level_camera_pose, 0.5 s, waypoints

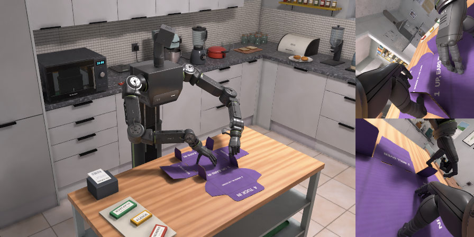R 175 1094 1745, 2 100 0, 100 -2 -8, 81, tips 13 -10 103, 18 89 104, 3 91 105, -10 90 102, -24 88 86. L 316 1041 1720, 3 95 -31, 29 29 91, 31, tips 15 -10 91, 13 -70 91, 5 -37 63, -8 -33 56, -18 -33 50. Base. Camera 1107, 1 42 91, 100 -1 0
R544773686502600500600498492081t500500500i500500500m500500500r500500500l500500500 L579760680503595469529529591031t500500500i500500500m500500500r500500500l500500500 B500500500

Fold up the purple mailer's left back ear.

R543776686497600501600503492073m501488503r499500500l501500500 L571772672491594467525534591031t499500499m499500500r500499500
